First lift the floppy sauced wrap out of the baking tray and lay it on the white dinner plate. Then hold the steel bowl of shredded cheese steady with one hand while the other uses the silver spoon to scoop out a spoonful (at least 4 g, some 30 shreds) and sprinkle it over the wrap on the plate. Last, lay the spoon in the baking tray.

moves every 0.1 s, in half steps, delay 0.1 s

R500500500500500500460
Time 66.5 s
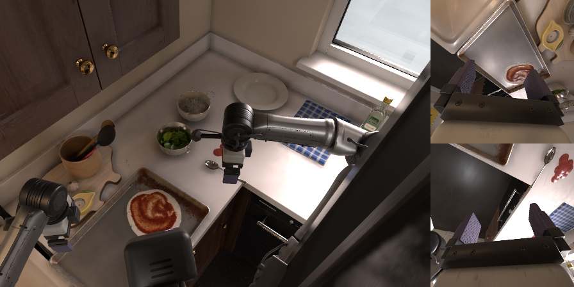C551 R525688381499600500503500600094e605646365 L418710340500600500487500599094e406679261

R500506500500498500460
R500518500498494501460
R503536500498486504500
R506554501498478507461
R507572502496472508500
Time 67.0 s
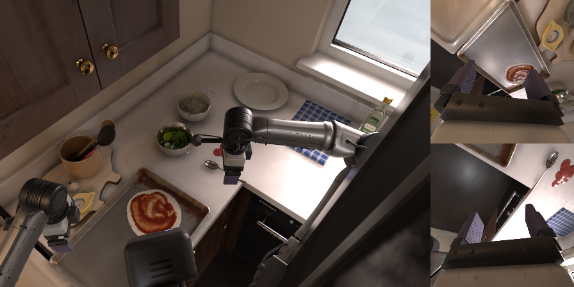C551 R525693381497600499495501600076e606650367 L418710340500600500487500599094e406679261

R507586502496468508500
R506590501496466508500e520562513
R506592501495464509500e517534499
R503590500495464509500e510522500
R493586498497466510500e500528510
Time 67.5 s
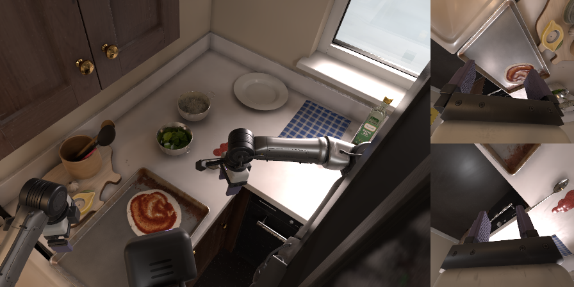C551 R527717381490599492464504593051e612667371 L418710340500600500487500599094e406679261

R472578494497468510500
R447568488496470508500
R428552482498474507500
R420540478498478507500
R417534478496480505500e416650545
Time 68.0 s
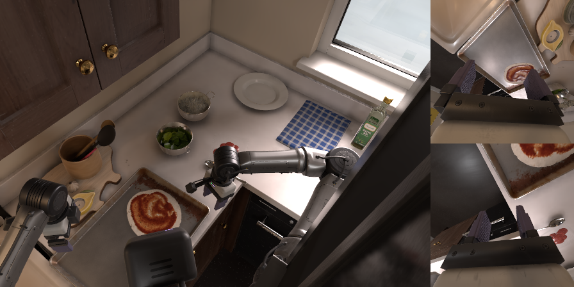C551 R514735378486598486439503579051e605687381 L418710340500600500487500599094e406679261

R405536475496480505500e391634536
R391538473498476507500
R394544473499476506500
R408546475504480502500
R435550482509486495500
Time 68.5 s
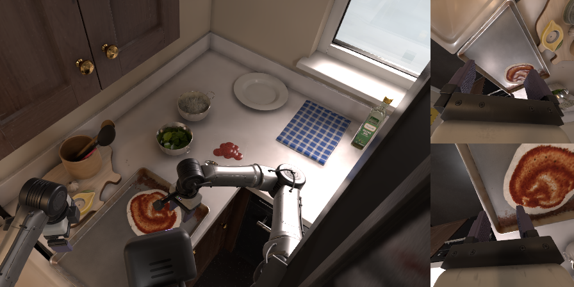C551 R488746371485597481424501565051e576723390 L418710340500600500487500599094e406679261

R456554489514490492500
R478552494515494491500
R493548498516498488500
R500536500514500489500
R500522500509500493500
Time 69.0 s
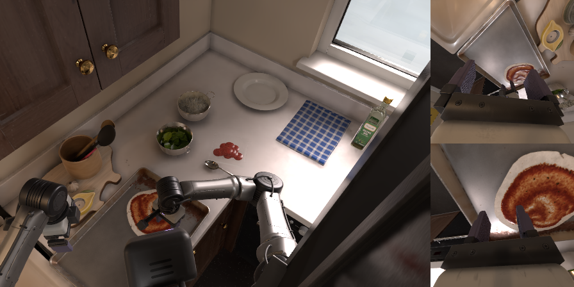C551 R480760369495600493420500560051e560733388 L418710340500600500487500599094e406679261

R500510500
hold
hold
R503502500
R501504502
R502506503
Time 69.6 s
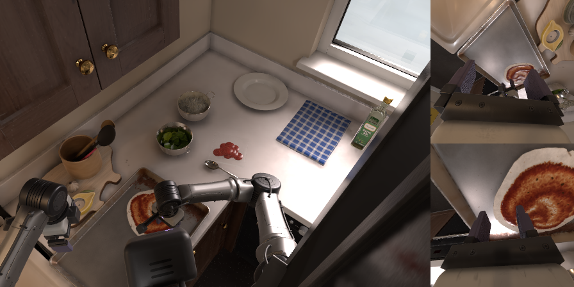C551 R480762369497600495420500560051e559734388 L418710340500600500487500599094e406679261

R502508503
R502508503
R501508504
R502510506
R504510505
